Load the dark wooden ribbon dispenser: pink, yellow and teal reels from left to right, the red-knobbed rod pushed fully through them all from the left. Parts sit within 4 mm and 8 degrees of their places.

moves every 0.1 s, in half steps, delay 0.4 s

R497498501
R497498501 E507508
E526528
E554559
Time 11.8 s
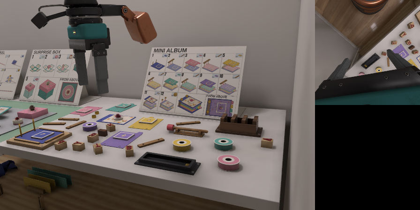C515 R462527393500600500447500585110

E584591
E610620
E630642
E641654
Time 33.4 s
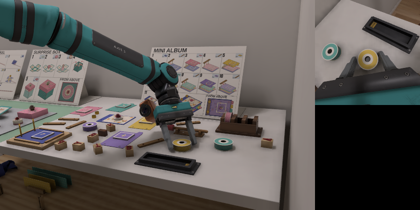C515 R513582435521576439406500467060

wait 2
R498484499514498508500
R498470499528496515500
R498458499545494523500
R500460500557492527500
R499476502562492531500
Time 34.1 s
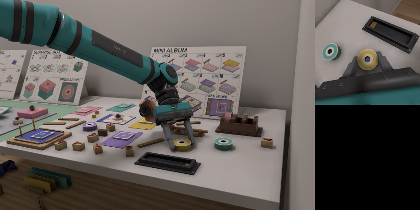C515 R513582435522577439406500467055

R500488503565490533500
R499498504566490534500
R498500504566490533500
R497498503568492532500
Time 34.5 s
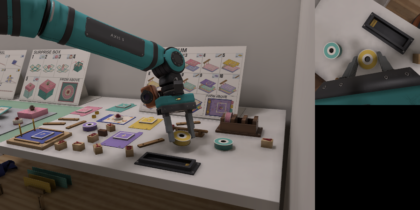C515 R513576435511592463407497463055

R497498503567492533500
R497500503567492533500
R496500506566490534500
R495500506565490533500
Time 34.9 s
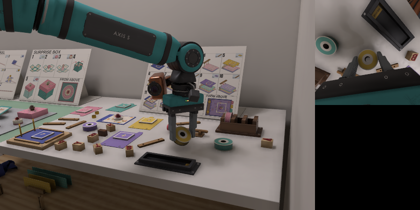C515 R513576436493600501411494455055

R495500505563490531500
R497502503555492527500
R497504503543494522500
R497502501525496513500
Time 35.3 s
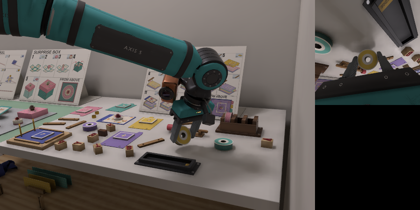C515 R513576437473588539414496448055

R497500501512498507500
hold
hold
R497498501
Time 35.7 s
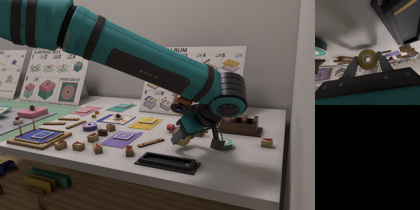C515 R513577437459569560417500444055

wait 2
R497498503
R495498502
R495498502
hold
R497498501
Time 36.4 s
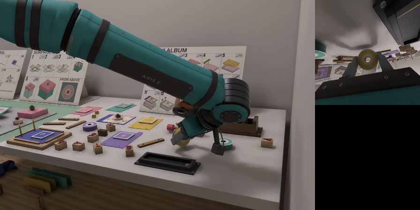C515 R513577437457564564417500443055

hold
hold
R497506501498500499500
R498514499
R498514499
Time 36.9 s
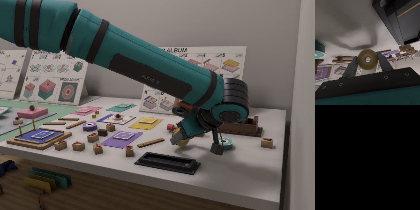C515 R512577437457564563417500443055

R498506499498500499510
R497500501498500499509
hold
hold
R498496499498502499506
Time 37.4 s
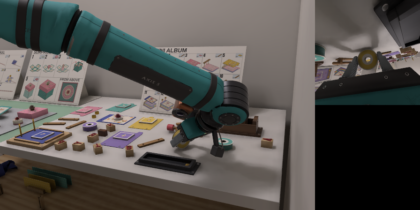C515 R512579437457564563418500443055

R498494499493516495500
R500490500486530492503
R500484500476546489500
R500482500470556489500
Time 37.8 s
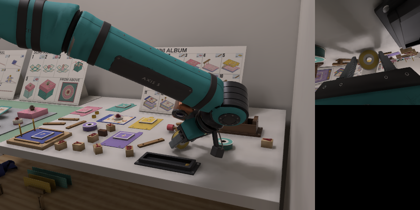C515 R512580437457565563418500443064

R500482500468562489500
R500482500467564490500
R502484500464564494500
R502484500464564498497
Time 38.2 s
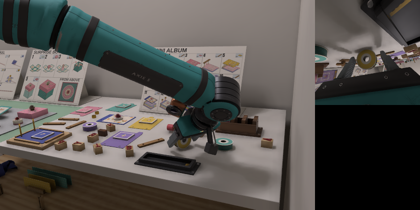C515 R513579437468571563410499456073

R500484500466564502500
R497484499465564504494
R497486499466564508500
R497488500466562511491
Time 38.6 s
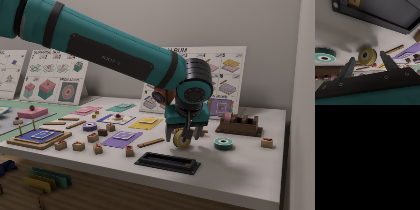C515 R513576437495584554400498493073

R499492499468562516500
R497492498471564518490
R496494500472562519500
R496496499474560519495
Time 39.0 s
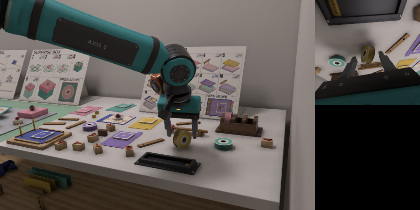C515 R513574437508593537404498527064

R496496500477550517500
R496496499483538513500
hold
R497496500
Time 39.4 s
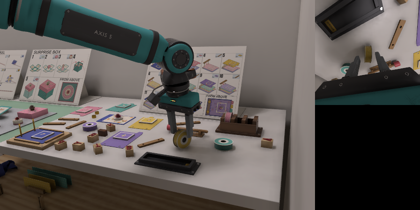C515 R513573437507599513424497565045

R498498499500502500500
hold
R498498499
hold
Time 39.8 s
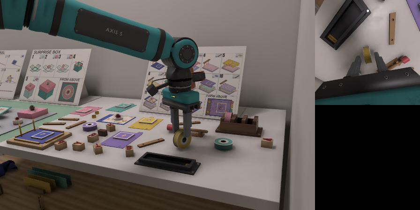C515 R512573437500600500443500582040

hold
hold
hold
R498496499
hold
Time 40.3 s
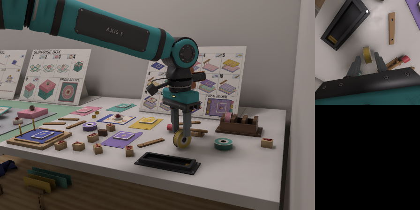C515 R512573437500600500444500583040

hold
R500498500500500500474
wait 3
R500482500
R502454501
R513426506500496500500
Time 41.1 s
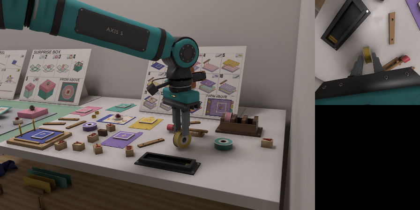C515 R513573437500600500443500582018

R526406516500490500500
R551416529500484500500
R578442543500476500500
R597470555499472502500
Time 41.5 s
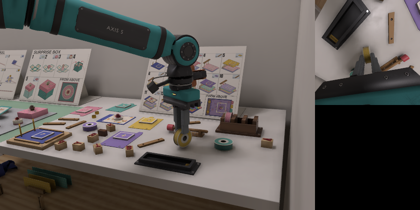C515 R513570437500600500443500582018

R607484560500468500500
R607488560500468500500
R606490559500468500500
R609490559500468500500
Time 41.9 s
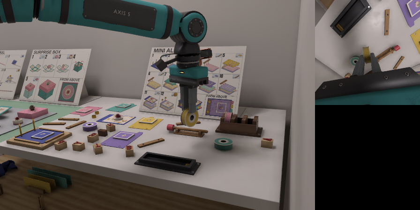C515 R521556441500600500437500577018

R608492559502468499500
R602496556502468499500
R592506552500472497500
R572520540499478498500
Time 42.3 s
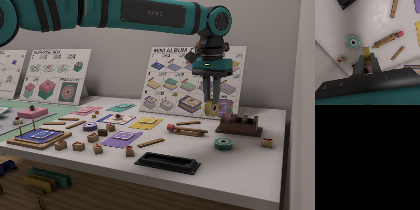C515 R539554452499600500423500564018

R540534523
R515534508
R501520502
R497506499
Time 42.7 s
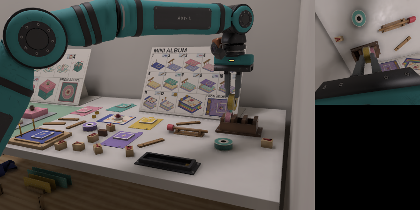C515 R558553462500600500412500548018

hold
hold
hold
hold
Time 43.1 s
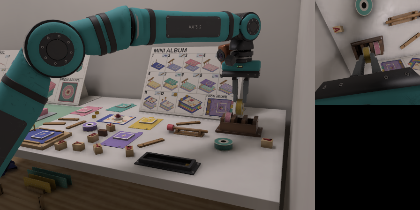C515 R563559465500600500410500544018

hold
R498506501499500498500
R498518501498498496500
R498538501
R498550501
R498552501
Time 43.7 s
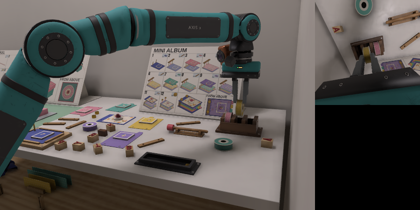C515 R563559465500600500410500544018

R498544501
R497526499
R497510499
hold
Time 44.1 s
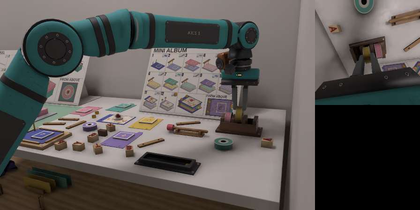C515 R563566465501600499410502543018

hold
R498500501500500500510
R498500501500500500505
hold
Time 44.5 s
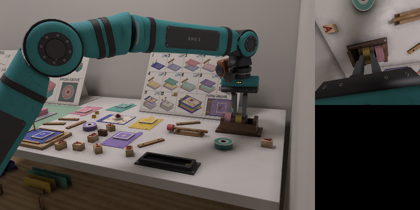C515 R563571465502600499410502543018

R497496499
R497482499
R496458497
R486446485490494503511
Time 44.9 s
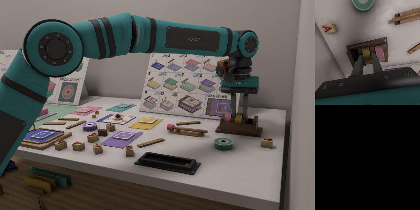C515 R563571465501600499410502543023

R468456462474482506500
R452478442459470509514
R441498429447462511500
R436506421441458513514
R434508417438458512500
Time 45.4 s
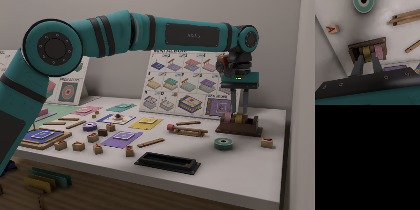C515 R563566464501600498409502542033

R438512419440460512510
R442522423442462512500
R455534435455468510500
R472548455469478508500
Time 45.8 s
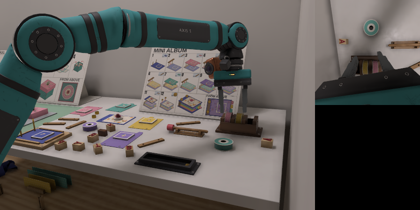C515 R554565453499596471403506522061

R486542474
R494528487
hold
hold
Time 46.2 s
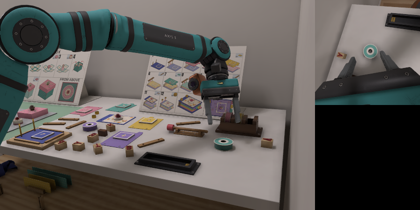C515 R544569440503581441400502497071

R498498499
hold
hold
hold
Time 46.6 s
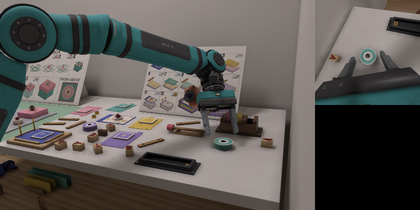C515 R543574437505577436400500492071

R501514492498500499497
R501528485498500499495
R502540482
R502536482
R500524487
hold
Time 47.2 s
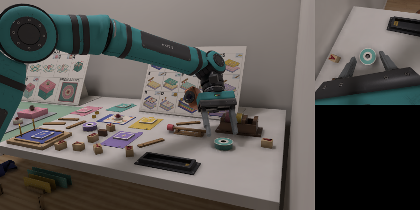C515 R543576436505577436400500492066

hold
R498498499500500500485
hold
hold
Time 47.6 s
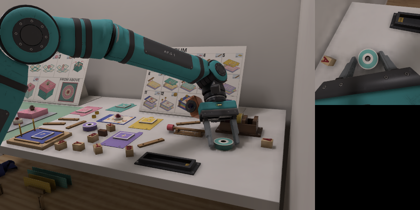C515 R543582433505576435400500493066

hold
hold
R498498499502500501495
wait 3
R498482499515500501500
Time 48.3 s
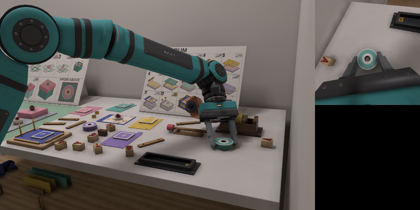C515 R543582433505576435400500493055

R498468499532500501500
R498458499551500501500
R497462501563500503500
R499474502570500505500
R499486502573500506500
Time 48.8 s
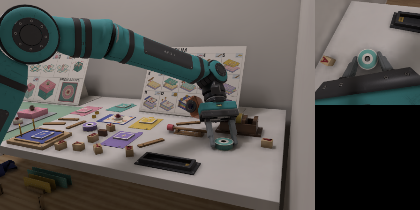C515 R543582433504578437400499493055

R501496503575500505500
R499498504574500505500
R498500504575500505500
R498498504574500505500
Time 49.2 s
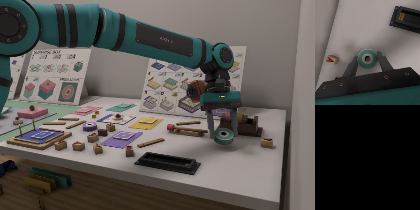C515 R543576433503592461400500492055

R498500503575500505500
R499500506574500505500
R498500505573500505500
R499500504572500505500
